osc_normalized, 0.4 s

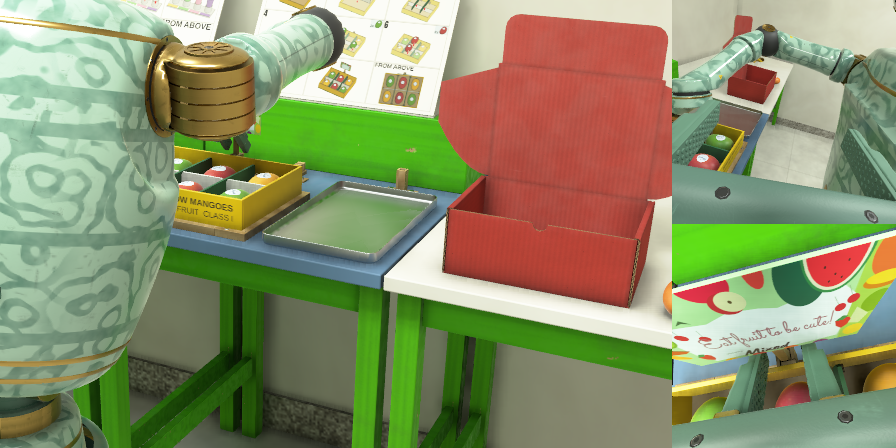R 675 -43 867, 69 -8 -71, -13 -99 -1, 30. L 346 195 1117, 2 -100 -7, -100 -2 0, 110. Base. Camera -939 -695 1334, 91 25 -34, 28 -96 4

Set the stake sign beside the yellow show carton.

[-0.269, -0.045, 0.267, 0.001, 0.034, 0.004, 0.26, 0.000, 0.000, 0.000, 0.000, 0.000, 0.000, -1.00, 0.000, 0.000, 0.000]
